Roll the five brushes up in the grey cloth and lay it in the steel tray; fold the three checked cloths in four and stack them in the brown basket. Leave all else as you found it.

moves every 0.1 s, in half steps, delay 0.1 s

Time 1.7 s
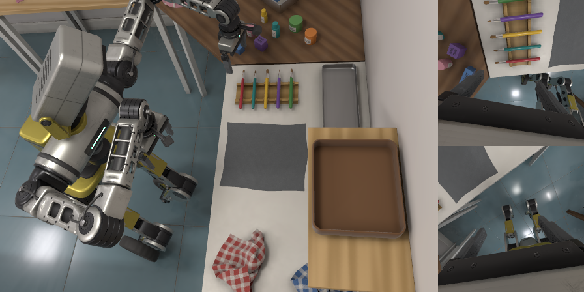C561 R415752378500600500459500409110e399708309 L470768469500600500459500409110e408712506

hold
B504500505
B513500519
B525501536
L502502502 B536502551
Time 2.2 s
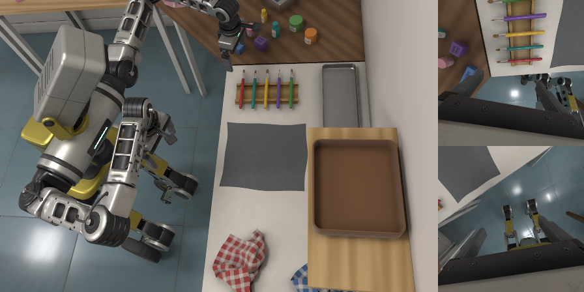C561 R418752379500600500463500407110e403708309 L470768473500600500463500407110e407712506

B543502560
R501500502 B546502564
L500500500 B544502562
B538502555
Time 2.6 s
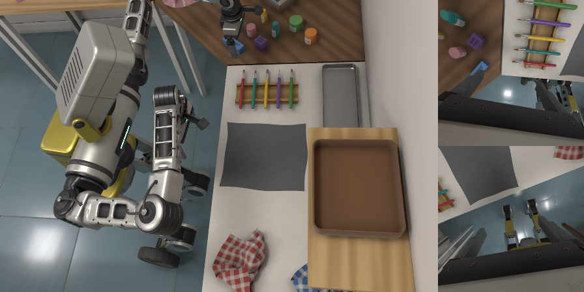C561 R438752387500600500480500402110e433708314 L472768488500600500480500402110e403712509

B528502542
R498500499 B517501525
L498498499
R499500497 L499498497
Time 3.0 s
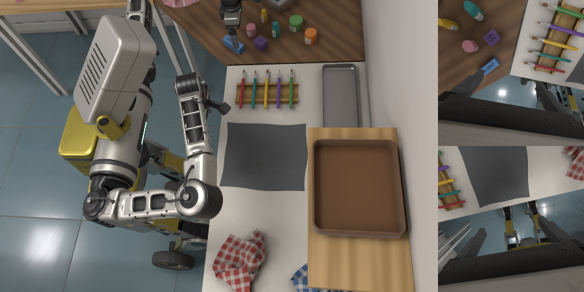C561 R449752393500600500491500400110e455708322 L471768497500600500491500400110e400712511

hold
R500500500
hold
hold
R500502496 L499502497500504500500
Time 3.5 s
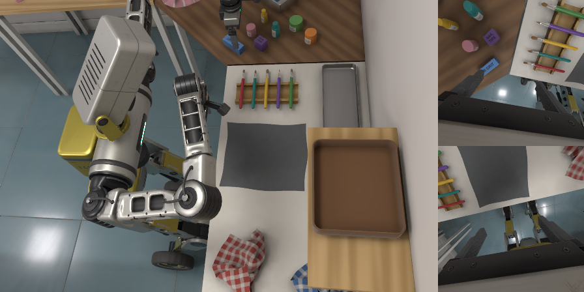C561 R448752393500600500491500400110e455708322 L471768497500600500491500400110e400712511

R502504489500500500496 L499504495500508500496
R501506482499500497500 L500508488500512500500
R501506475500500496495 L500510484500518500494
R504510465500500496500 L499514481500524500500
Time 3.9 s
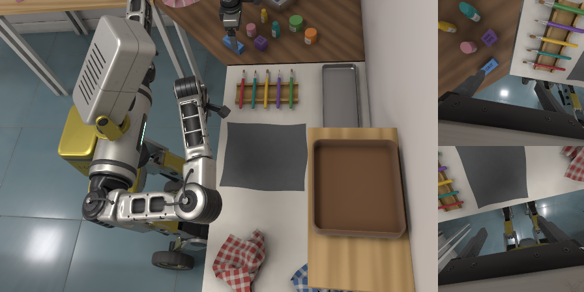C561 R448753390501600500491500400106e455708319 L471769496500600500485500401106e400713511

R504512458500500496495 L500516477500528500494
R503512455499500495500 L499520474500532500500
R504514454499500495495 L499520474500532500494
R504514454499500495500 L499520474500532500500
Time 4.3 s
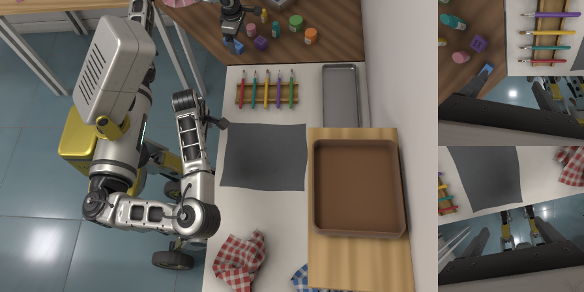C561 R449755382505600500491501400096e454710311 L471773491500600500465500406094e402716512

R504514454498500496494 L499518474500532500494
R504514454499500495500 L497520473500534500500
R504514454499500495495 L499520474500534500494
R504514454499500495500 L499518474500532500500
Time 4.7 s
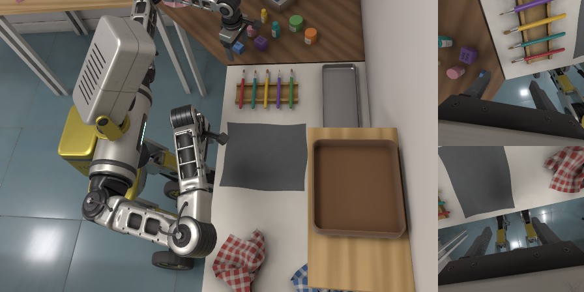C561 R450759372509600499491500400085e451712301 L471777485500600500443500418082e404720513

R504514454499500495495 L499520474500532500494e512528503
R502514453500502496500 L497520473500532500500e514516499
R504512454500502496495 L499520474500532500494e513502498
R504512454499500495500 L499518474500534500500e514490496
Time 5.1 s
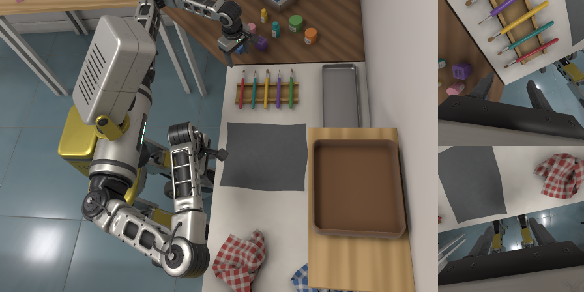C561 R451762360513599499490501400070e445716288 L470782478500600500422500437064e407725513

R504514454499500495494 L500518472500534500494
R504514454499500495500 L500520472500532500500
R505514452499500495495 L500520472500532500494
R504514454499500495500 L499520474498532499500
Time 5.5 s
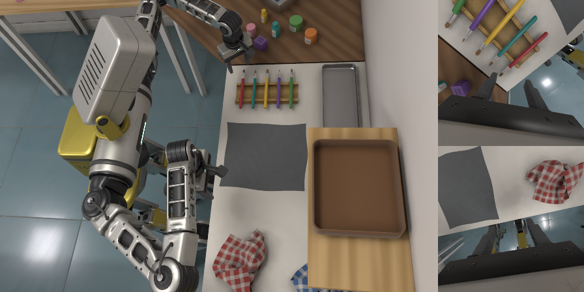C561 R452765351517599499490500400064e440719280 L470785473500600501410500456058e410721512

R504514454499500495495 L497518473498532499494
R502512453499500495500 L499518474500532500500
R504512454499500495495 L500520472500534500494
R504512454500500496500 L499518474500532500500
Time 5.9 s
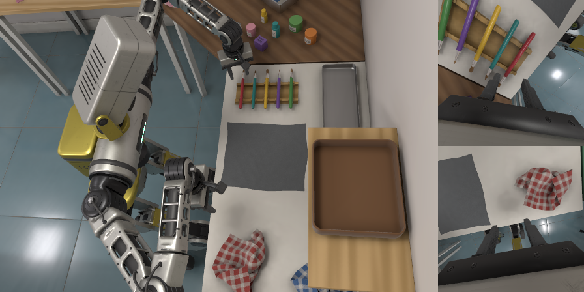C561 R452768341521598498490500400054e431723271 L470790467500600500402500479046e415716510

R504512458500500496496 L498518476500530500496
R502510464499500495500 L499516478500526500500
R503510471 L500512484500520500500
R502506480 L500508488498514499500
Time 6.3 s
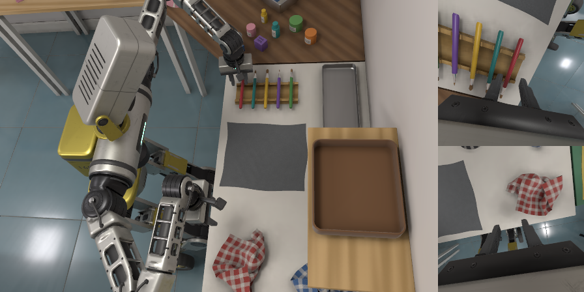C561 R453770331525597498491500400045e419727263 L470794462500600501400500504036e421712507

R501504487501500498500 L500504493498510499500
hold
hold
L500502500
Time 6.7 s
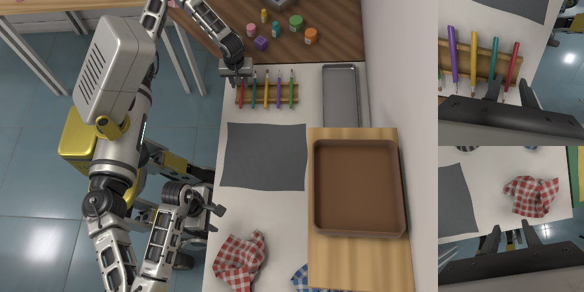C561 R453771328526597498491501400045e417728262 L469795460500600500400500510036e421712506

hold
hold
L500502500
L502508501
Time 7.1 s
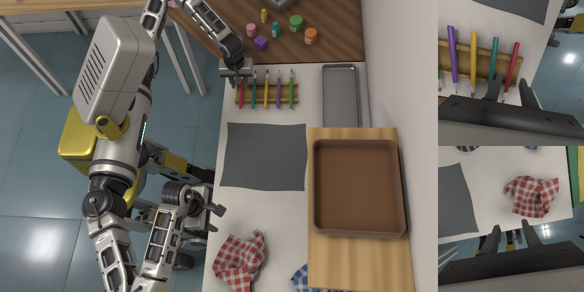C561 R454771329526597498491500400045e417728262 L469795460500600500400500510036e422712506

L502514501
R501500498 L500520500
L501524498
R500500500 L503528499501500503497
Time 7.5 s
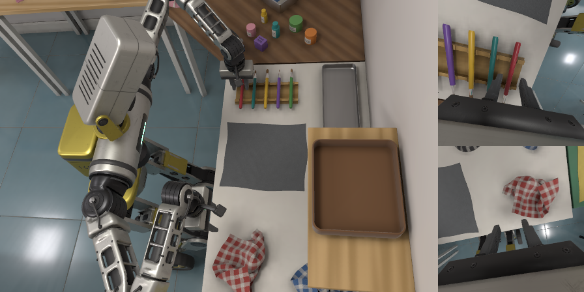C561 R454771328526597498491500400045e417728262 L470799460500600500400500510036e424712506

L503526499500500500497
L502522501500500500500
L500516500
L500510500
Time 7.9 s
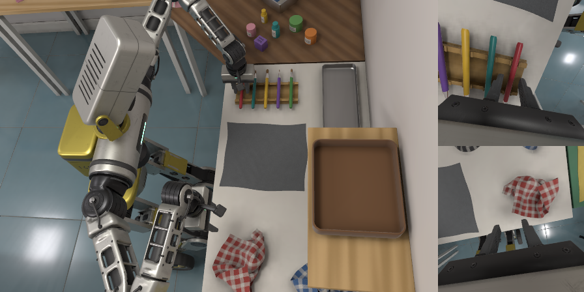C561 R454771328526597498491500400045e417728262 L470804460499600500400499510033e426712504

L500504500
hold
hold
L500500500500500500497
hold
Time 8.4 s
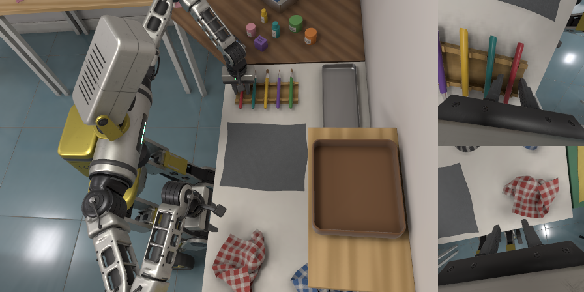C561 R454771328526597498491500400045e417728262 L470805460500600500400500510033e427712504

L500500500500500500497
L500500500500500500497
L500500500500500500497
L500500500500500500497
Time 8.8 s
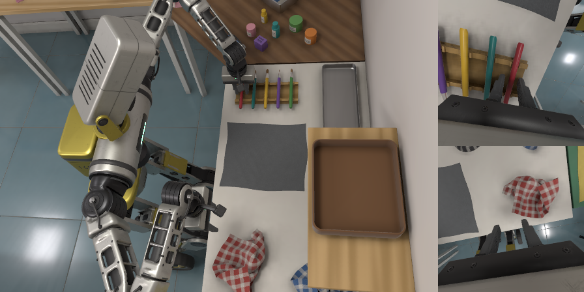C561 R454771328526597498491500400045e417728262 L470805460500600500400500510025e427712504

L500500500500500500497
L500500500500500500497
L500500500500500500497
L500500500500500500497
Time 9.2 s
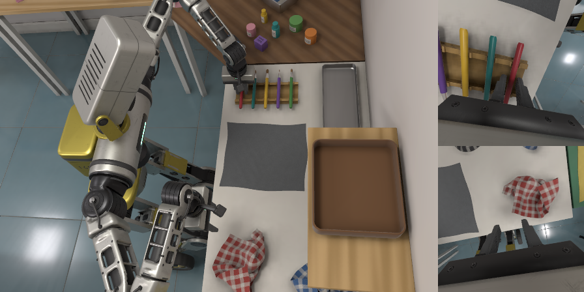C561 R454771328526597498491500400045e417728262 L470805460500600500400500510019e427712504

L500500500500500500497
L500500500500500500497
L500500500500500500497
L500500500500500500497
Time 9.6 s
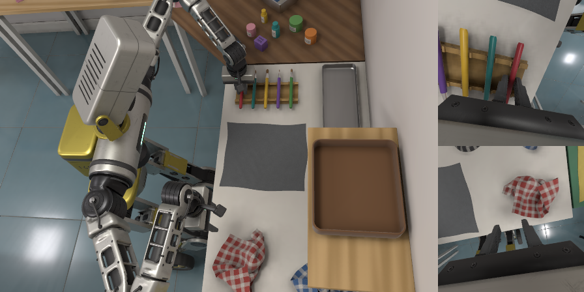C561 R454771328526597498491500400045e417728262 L470805460500600500400500510013e427712504

L500500500500500500497
L500500500500500500497
hold
hold
L500500500500500500497
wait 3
L500492500
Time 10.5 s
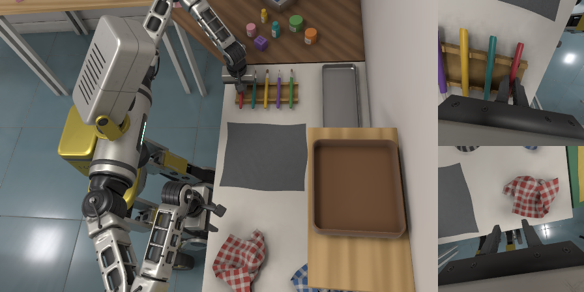C561 R454771328526597498491500400045e417728262 L470805460500600500400500510010e427712504

L499484497
L502478489
L503474479
L504474465
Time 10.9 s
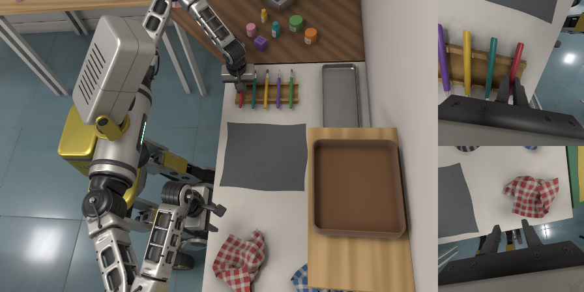C561 R454771328526597498491500400045e417728262 L470802459500600500400500510010e427711504

L508476451
L510484436
L511492425
L512498417
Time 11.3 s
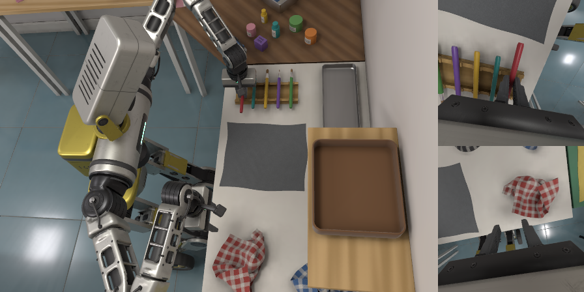C561 R454771328526597498491500400045e417728262 L472797449500600500400500510010e434705498

L511502414
L511502414
L513502415e551504440
L513502415e549520448
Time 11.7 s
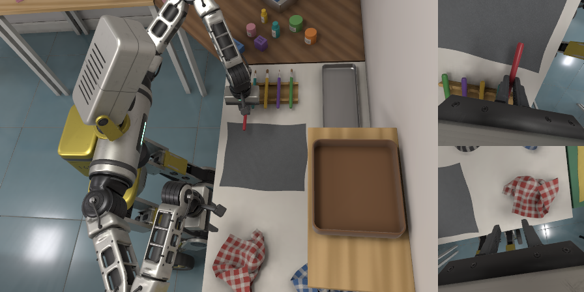C561 R454771328526597498491500400045e417728262 L474797431499600501400499510010e447701483

L512502417e545526450
L511502418e544550463
L507502444e531554486
L503502479e513528498
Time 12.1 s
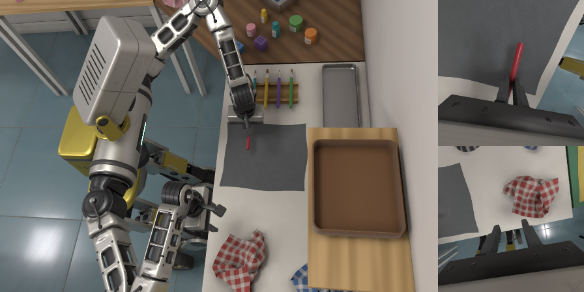C561 R454771328526597498491500400045e417728262 L477797412499600501400499510010e458707472

L501500498498500499500
hold
hold
L501494505
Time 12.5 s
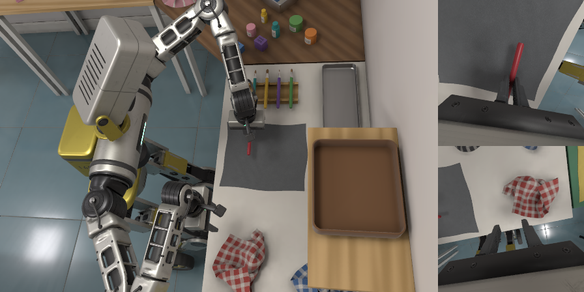C561 R454771328526597498491500400045e417728262 L477798409500600500400500509010e459711472

L502488513
L501480522
L502472532
L505462542
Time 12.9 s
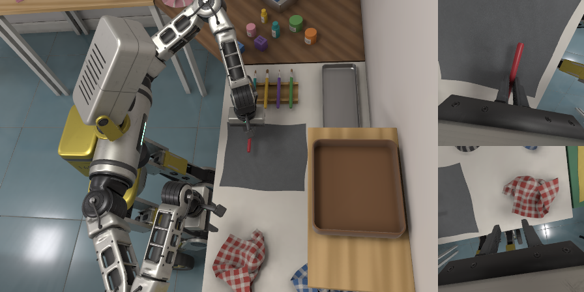C561 R454771328526597498491501400045e417728262 L477795412500600500400500509010e458710474

L505454551
L505452554
L505454551e457476538
L503460546e462478529
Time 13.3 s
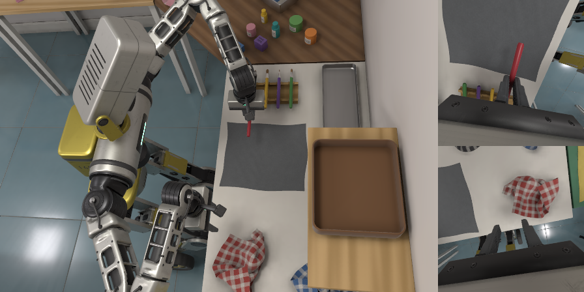C561 R454771328526597498491501400045e417728262 L479786422500600499400500509010e450707484

L502466536
L503478527
L503486515
L500494507
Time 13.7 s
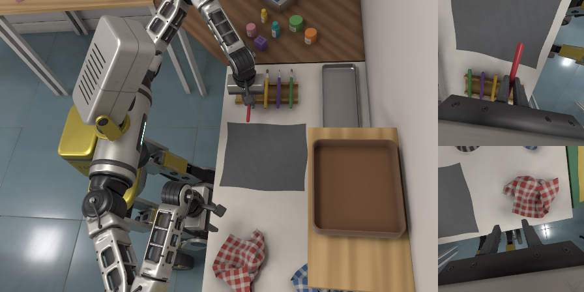C561 R454771328526597498491501400045e417728262 L479778430500600499400500510010e443704490

L501498503
hold
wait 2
L502498501
L502496508501498498500
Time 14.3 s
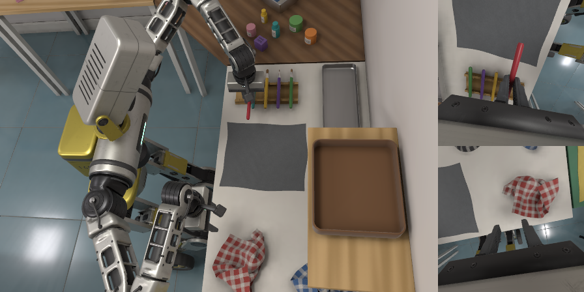C561 R454771328526597498491500400045e417728262 L479778432500600500400500510010e442704491

L503494515501496498500
L504492525500496500500e484496512
L506490534500494500500e478494515
L506488541500490500500e474496517
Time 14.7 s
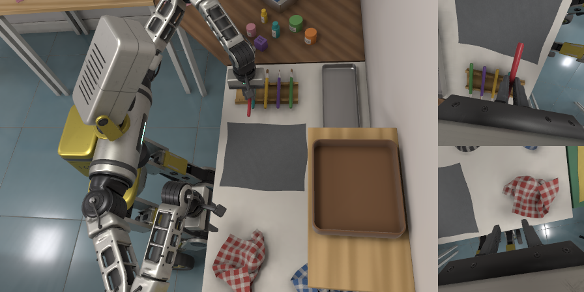C561 R454771328526597498491500400045e417728262 L480776435500600500400500507010e440704492

L505486547500488500500e470496520
L505482551500488500500e466496522
L502482557500488500500e465498521
L500482560502486501500e461498523
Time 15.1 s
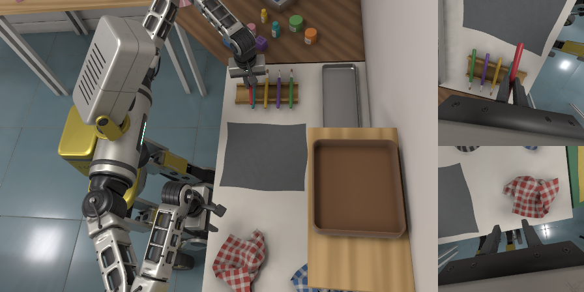C561 R454771328526597498491501400045e417728262 L481773446500600500400500498010e431703498

L496482562502484501500e459500522
L493484563500484500500e456504523
L489486566500484500500e455506522
L486488564502484501500e455508522
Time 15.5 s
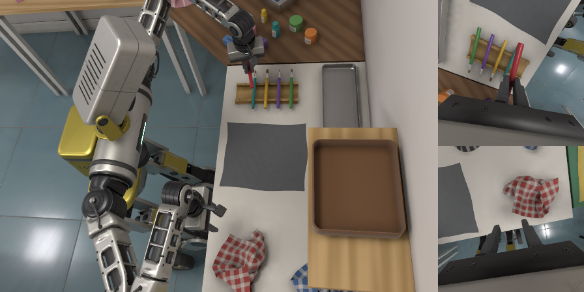C561 R454771328526597498491501400045e417728262 L480769460500600499401500486010e421704503

L484492560502484501500e455512522
L481496556500486500500e457514519
L479502552500486500500e459518518
L476508546502488501500e464526518
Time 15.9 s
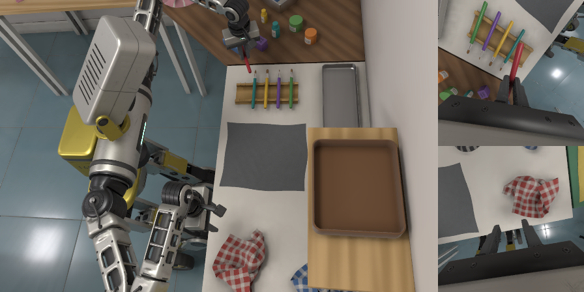C561 R454771328526597498491501400045e417728262 L477768472500600499403500476010e414707507

L475514539502490501500e466536519
L476522530502492501500e472552521
L481526517e485578521
L488522505e503590515
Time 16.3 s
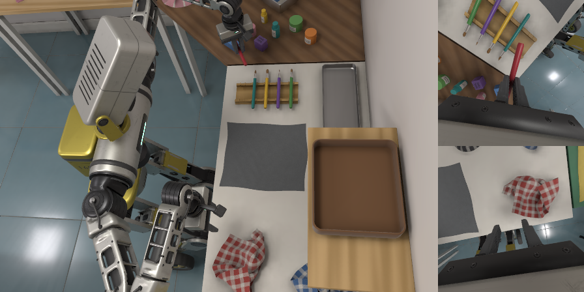C561 R454771328526597498491501400045e417728262 L471771480500600499405500469010e406715511

L492516498502502501500e507570508
L494514494502504501500e507542504
L498514492500504500500e506524501
L501516487500506500500e505524499
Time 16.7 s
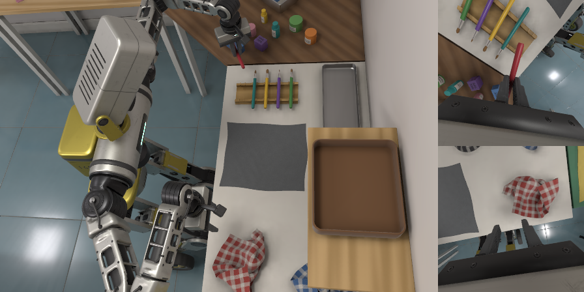C561 R454771328526597498491501400045e417728262 L470775480500600500405500470010e407731514

L501516482500510500500e510526499
L504514477500512500500
L506512474500512500500e524536495
L507510472500512500500e523506497
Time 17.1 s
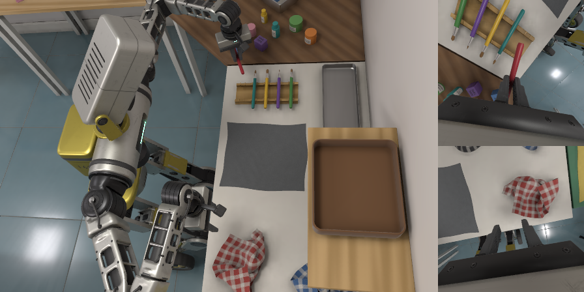C561 R454771328526597498491500400045e417728262 L470778475500600500403500477010e411739513

Re499502502 L510506471500514500500e521488496
L511504469500516500500e525496496
L510502471500516500500e524504495
Re500494500 L510502471500516500500e525504496
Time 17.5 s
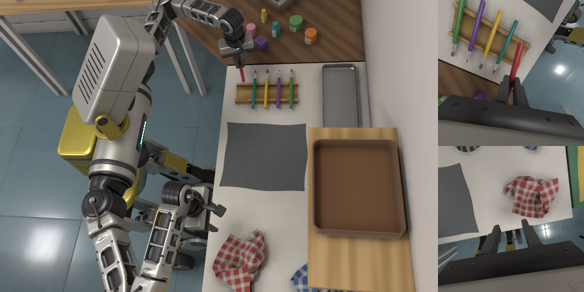C561 R454771328526597498491500400045e417728262 L472780469500600500401500488010e417739511

L511498474500516500500e525498494
L510496476498514499500e524500491
L508494479498512499500e521500492
L507494481500512500500e516496496
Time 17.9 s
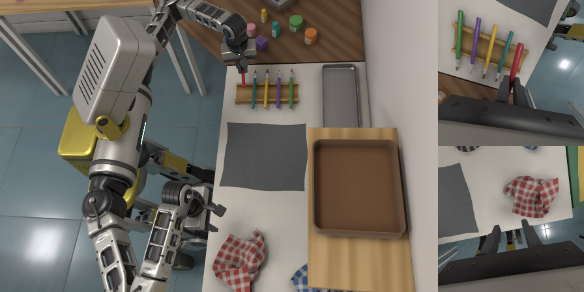C561 R454771328526597498491500400045e417727262 L474779464500600500400500498010e421739510

L506494485500510500500e514490496
L505496487500508500500e511490497
L506496490500508500500
L504496493500506500500
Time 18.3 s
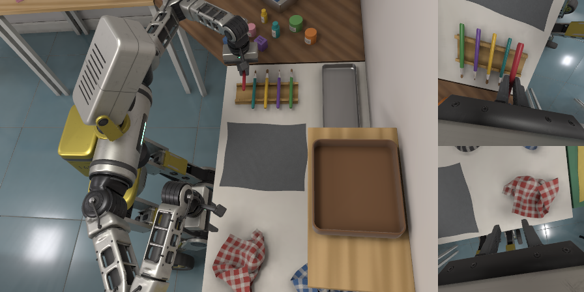C561 R454771328526597498491500400045e417727262 L476778461500600500400500506010e424737509

L503496495500504500500
hold
hold
L500502500
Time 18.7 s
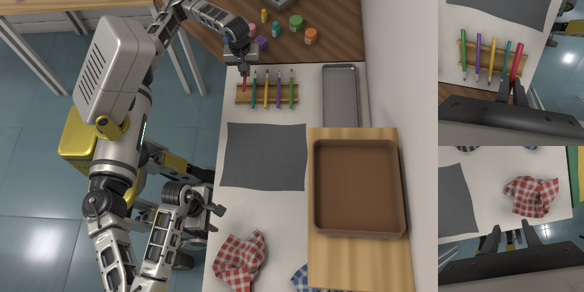C561 R454771328526597498491500400045e417727262 L476777459500600500400500510010e425737508

L500504493
L499506481
L501510466
L502516453
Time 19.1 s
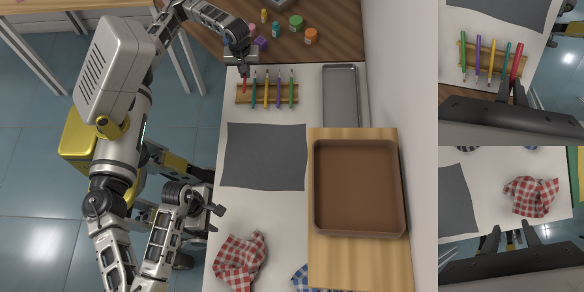C561 R454771328526597498491500400045e417727262 L476778457500600500400500509010e428738507

L501522438
L502524425e554508467
L502526418
L503528416
